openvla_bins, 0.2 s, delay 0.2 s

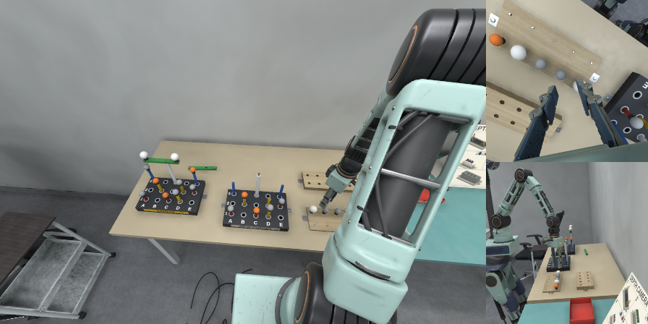R 338 153 742, -1 68 74, -76 47 -44, 38. Base. Camera 758, 0 -67 -74

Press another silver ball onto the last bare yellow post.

144 135 133 128 128 128 70 128 128 128
